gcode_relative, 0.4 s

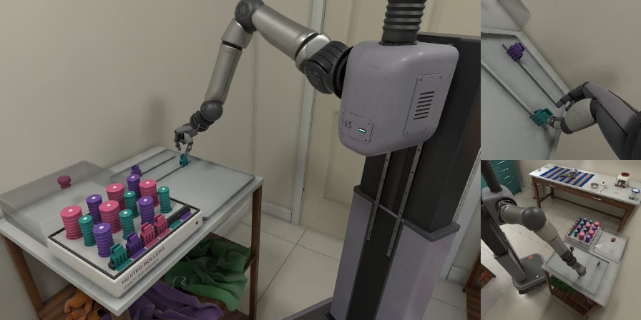R 356 -526 68, 7 -12 -99, 53 -84 14, 11, tips 12 23 104, 13 56 105, 6 36 62, -8 34 55. Base. Camera 610 445 521, -39 -80 -45, -90 44 1

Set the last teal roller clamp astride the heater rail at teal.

G91 G1 X0.1 Y0.0 Z-14.3 A0.0 B0.0 C0.0 S5.0
M100 (thumb) -0.1 4.6 0.0
M100 (index) 0.1 -3.5 0.0
